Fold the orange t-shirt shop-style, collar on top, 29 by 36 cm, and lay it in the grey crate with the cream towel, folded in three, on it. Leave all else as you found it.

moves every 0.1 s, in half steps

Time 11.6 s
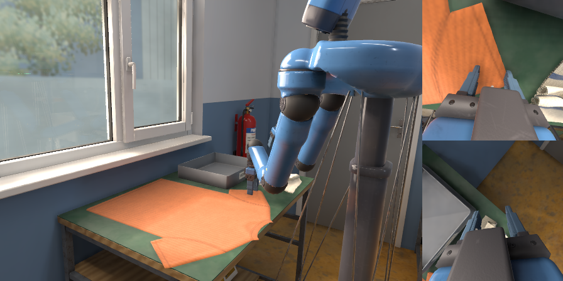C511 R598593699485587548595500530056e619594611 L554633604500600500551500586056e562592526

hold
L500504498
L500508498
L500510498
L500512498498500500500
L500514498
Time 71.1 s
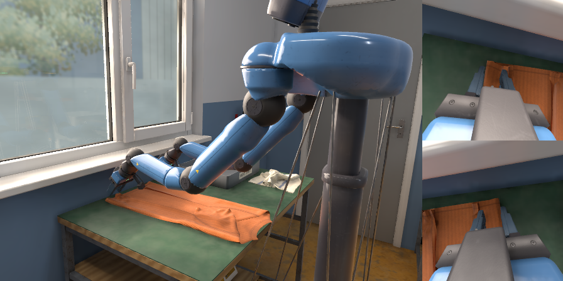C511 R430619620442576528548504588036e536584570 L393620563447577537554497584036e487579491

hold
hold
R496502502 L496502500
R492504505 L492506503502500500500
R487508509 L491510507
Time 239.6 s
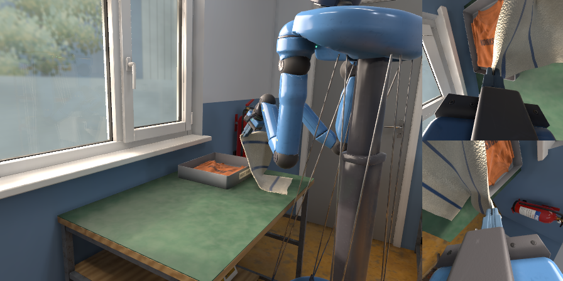C511 R586566665464579549453439564002e661572609 L544566635463579549548562437004e577572546

R500500500
hold
hold
hold
hold
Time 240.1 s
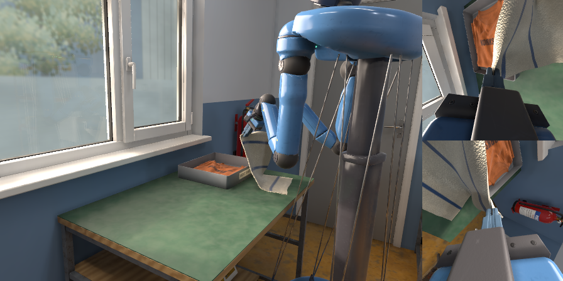C511 R586566665464579549453439564002e661572609 L544566635463579549548561437004e577572546

hold
hold
hold
hold
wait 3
B500501501
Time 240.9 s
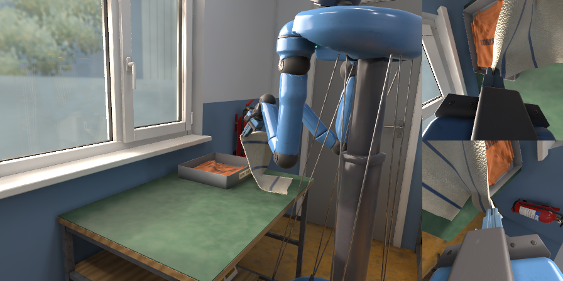C511 R586566665464579549453439564002e661572609 L544566635463579549548561437004e577572546

B499506504
B498514510
B496522517
R493498493502500500500 B495530524
B494537529
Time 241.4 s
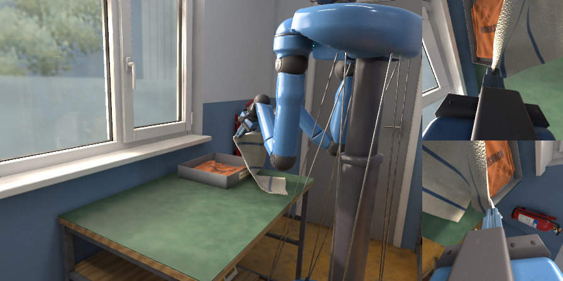C511 R572566654460579547449438560002e652572603 L532566621460579547551561440004e571572537

B493543533
B491547537
B491550539
B491550540
B491550540
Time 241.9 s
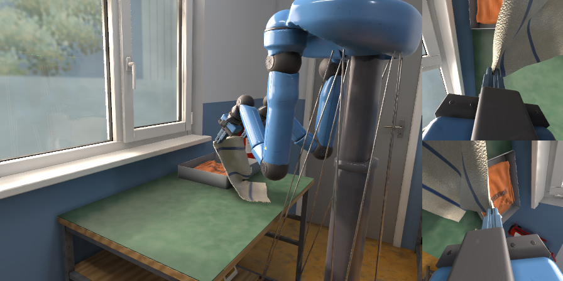C511 R540566624454579541441438552002e628572586 L506566585454579541559562448004e557572508

B491549539
B492546536
B493540532
B494534527
B495528522
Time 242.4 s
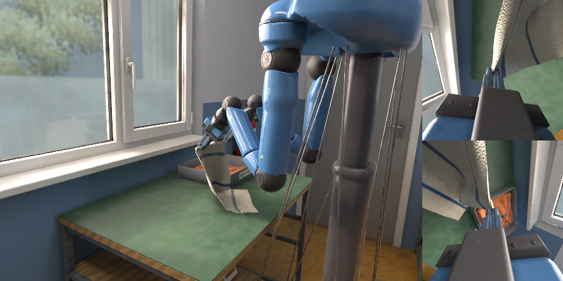C511 R517566594449579535435438545002e609572567 L488566552449579535565562456004e549572481

B497520516
B498511509
hold
hold
hold
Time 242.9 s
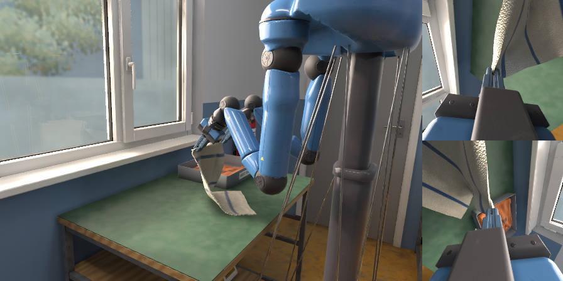C511 R514566589448579534434438543002e605572562 L486566546448579534566562457004e547572474

hold
hold
hold
hold
hold
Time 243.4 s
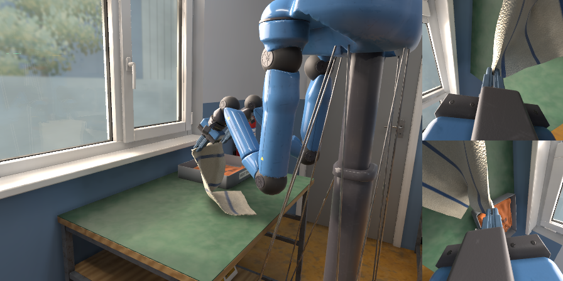C511 R514566589448579534434438543002e605572562 L486566546448579534566562457004e547572474

hold
hold
hold
hold
hold
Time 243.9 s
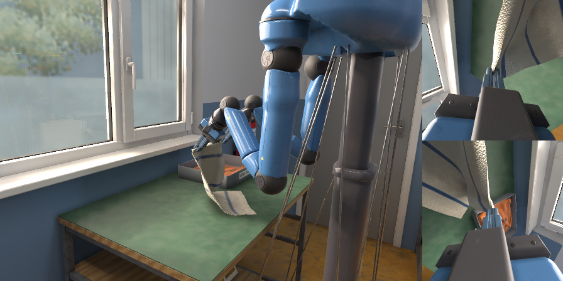C511 R514566589448579534434438543002e605572562 L486566546448579534566562457004e547572474

hold
hold
hold
hold
hold
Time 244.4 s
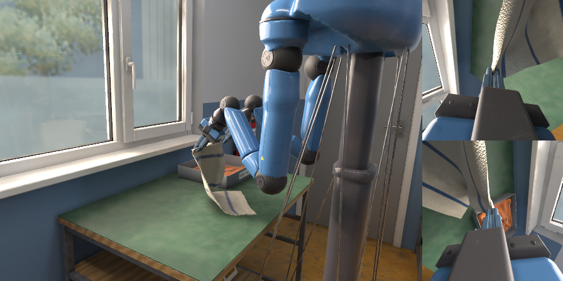C511 R514566589448579534434438543002e605572562 L486566546448579534566562457004e547572474

hold
hold
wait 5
R498492502502500502500 L496492502502500502500
R494482505502500504500 L492482505502500504500
R489472507505500506500 L489472507505500506500
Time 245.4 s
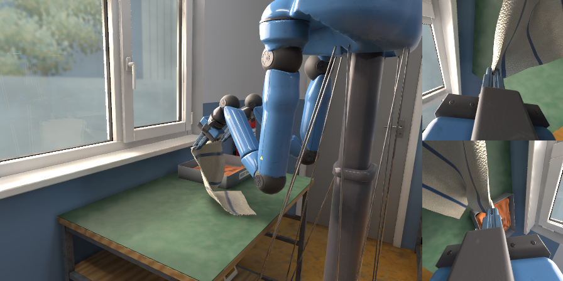C511 R513563590447577535436436542002e604572562 L485563547447577535565563458004e547572475

R483464512505500508500 L485464511505500508500
R479454514507500509500 L479454514507500511500
R477446516507500511500 L475446516507500511500
R475444516507500513500 L474444519507500511500
R474446519507500511500 L474446519507500511500
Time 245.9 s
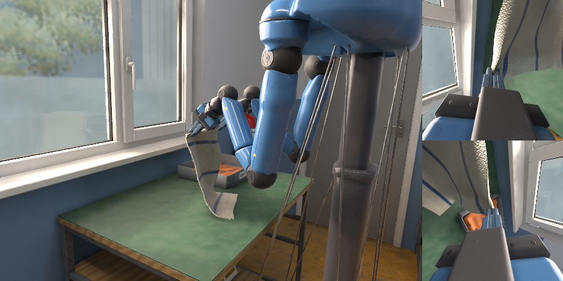C511 R507550594440569539442428538002e595571564 L479550551440570539558572462004e541571484

R474448519507500511500 L474448519507500511500
R474448519507500511500 L474448519507500511500
R472448519507500509500 L472448519507500511500
R472448519507502509500 L472448519507500511500
R472448521507502509500 L472448519507500509500
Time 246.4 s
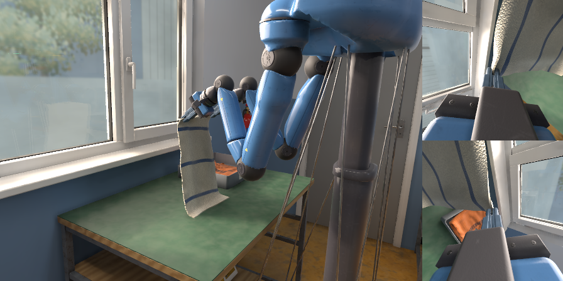C511 R499536599434561544449421534002e582568566 L471536556434561544551579466004e534568494

R472448521507500509500 L470448519507500509500
R470450521507500509500 L470450521507500509500
R470452521505500510500 L470452521505500510500
R470452523505500508500 L470452521505500508500
R468454523505500506500 L468454521505500506500
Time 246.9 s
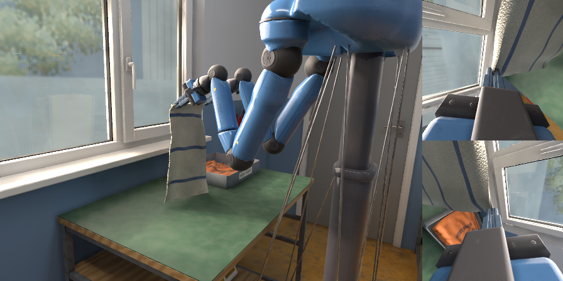C511 R491522605430554547455416530002e569563570 L462522562430554546545584470004e526563505

R466456523 L466456521503500506500
R466458521502500504500 L466458523502500504500
R470464521 L468464521
R474470519 L471470517502500502500
R481478514 L481478512
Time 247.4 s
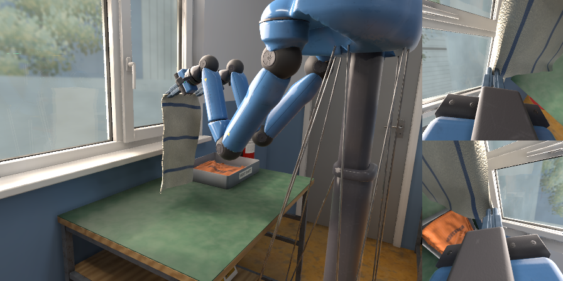C511 R482513611429552547457415529002e557555575 L453513568429552547543586472004e517555513

R489486507502500502500 L489486509
R494492503 L494492505500500502500
hold
hold
hold
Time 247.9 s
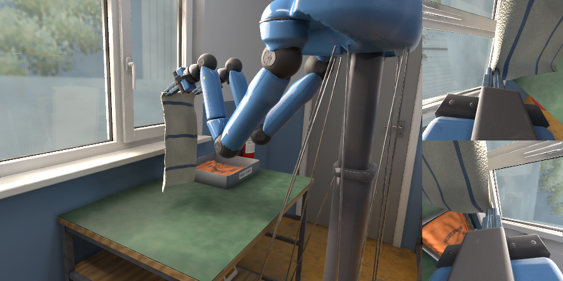C511 R481511612429551548457414528002e555554575 L452512569428551547543586472004e515554515

hold
hold
L500498498
hold
L502498498
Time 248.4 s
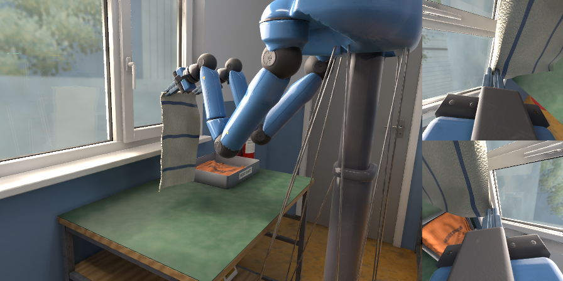C511 R481512612429551548457414528002e555554575 L452511569428551547543586471004e515554515

hold
hold
hold
hold
hold
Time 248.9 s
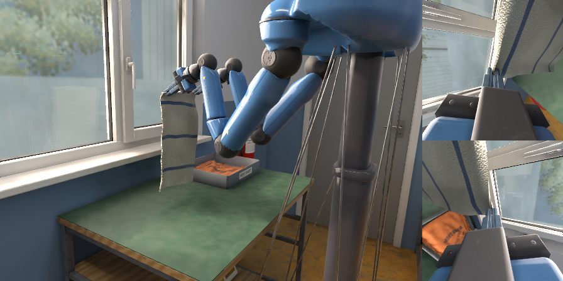C511 R481512612429551548457414528002e555554575 L452511569428551547543586471004e515554515

hold
hold
hold
hold
hold
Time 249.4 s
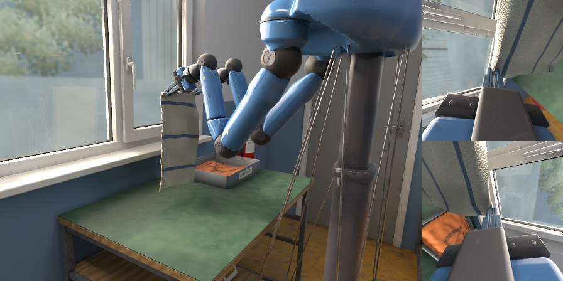C511 R481512612429551548457414528002e555554575 L452511569428551547543586472004e515554515

hold
hold
hold
hold
hold
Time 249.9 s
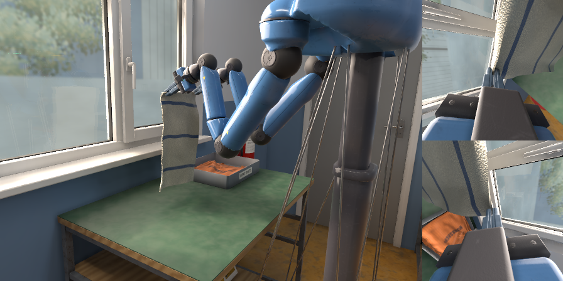C511 R481512612429551548457414528002e555554575 L452511569428551547543586472004e515554515

hold
hold
hold
hold
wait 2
R496502504498500500500 L494504503500500500500
